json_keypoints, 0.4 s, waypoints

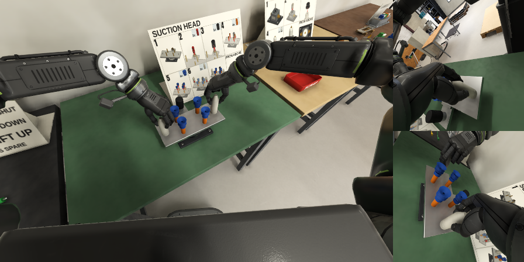R 502 -101 120, 0 0 -100, 23 97 0, 18, tips 10 26 104, 21 56 105, 4 55 105, -8 36 47, -18 35 43. L 414 89 121, 0 0 -100, 34 94 0, 18, tips 18 -26 104, 19 -57 106, 6 -57 105, -9 -36 47, -18 -35 43. Base. Camera 125 -7 509, 54 -3 -84, -7 -100 0
{"right": {"points": [502.5, -101.4, 239.8, 497.8, -119.4, 119.7, 506.6, -82.8, 119.8], "thumb": [10.3, 25.7, 103.6], "index": [20.8, 56.4, 105.3], "middle": [3.8, 55.5, 104.7], "ring": [-8.1, 36.0, 46.8], "little": [-18.4, 35.2, 42.6]}, "left": {"points": [414.4, 88.8, 240.7, 420.6, 106.9, 120.7, 407.6, 70.8, 120.7], "thumb": [18.4, -25.8, 104.0], "index": [19.0, -57.1, 105.7], "middle": [6.0, -56.5, 105.1], "ring": [-8.9, -36.1, 47.2], "little": [-18.3, -34.8, 43.0]}, "base": [0.0, 0.0, 0.000]}

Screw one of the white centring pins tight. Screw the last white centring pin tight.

{"right": {"points": [502.4, -100.4, 240.1, 499.5, -110.9, 120.1, 504.9, -89.3, 120.1], "thumb": [26.5, 58.1, 85.6], "index": [17.0, 36.3, 97.7], "middle": [4.2, 40.1, 97.7], "ring": [-8.2, 35.7, 46.9], "little": [-18.2, 35.2, 42.6]}, "left": {"points": [414.5, 90.2, 241.2, 418.0, 101.3, 121.2, 411.4, 78.7, 121.3], "thumb": [9.5, -54.8, 90.0], "index": [17.0, -37.4, 98.7], "middle": [4.6, -41.0, 98.1], "ring": [-8.6, -35.9, 47.0], "little": [-17.7, -34.0, 43.6]}, "base": [0.0, 0.0, -0.001]}
